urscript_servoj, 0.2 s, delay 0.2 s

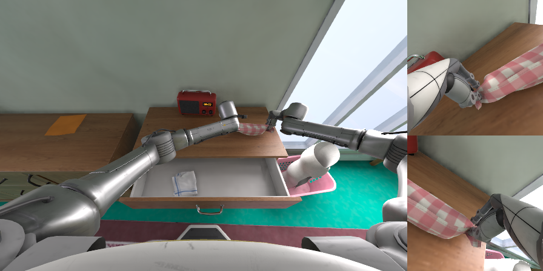R joints 48 65 -73 91 40 -40 67, 712 -402 916, 0 5 -100, 100 -8 0, 2, tips 16 35 134, 25 51 135, 5 54 137, -11 51 131. L joints 59 1 -64 60 20 -67 70, 726 -146 917, 0 -5 -100, -100 8 0, 2, tips 16 -35 134, 25 -53 135, 2 -53 135, -12 -52 132. Torso joints 832. Base. Head 0 50. Camera 134 -3 1530, 63 0 -77, 0 -100 0
servoj([0.8395, 1.1354, -1.2749, 1.5875, 0.6993, -0.6900, 1.1614]) # right
rq_move(251) # right
set_thumb([0.016, 0.035, 0.134]) # right
set_index([0.025, 0.051, 0.135]) # right
set_middle([0.005, 0.054, 0.137]) # right
set_ring([-0.011, 0.051, 0.131]) # right
servoj([1.0284, 0.0144, -1.1083, 1.0543, 0.3416, -1.1690, 1.2206]) # left
rq_move(251) # left
set_thumb([0.016, -0.035, 0.134]) # left
set_index([0.025, -0.053, 0.135]) # left
set_middle([0.002, -0.053, 0.135]) # left
set_ring([-0.012, -0.052, 0.132]) # left
set_torso([0.832])
set_base([0.000, 0.000, 0.0000])
set_head([0.0002, 0.8799])

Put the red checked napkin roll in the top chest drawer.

servoj([0.8358, 1.1703, -1.2652, 1.6418, 0.6977, -0.7090, 1.1739]) # right
rq_move(255) # right
set_thumb([0.021, 0.076, 0.115]) # right
set_index([0.018, 0.029, 0.123]) # right
set_middle([0.005, 0.039, 0.129]) # right
set_ring([-0.011, 0.052, 0.131]) # right
servoj([1.0194, 0.0328, -1.0981, 1.1271, 0.3342, -1.2218, 1.2268]) # left
rq_move(255) # left
set_thumb([0.021, -0.074, 0.115]) # left
set_index([0.019, -0.030, 0.123]) # left
set_middle([0.005, -0.042, 0.128]) # left
set_ring([-0.011, -0.052, 0.131]) # left
set_base([0.000, 0.000, 0.0001])
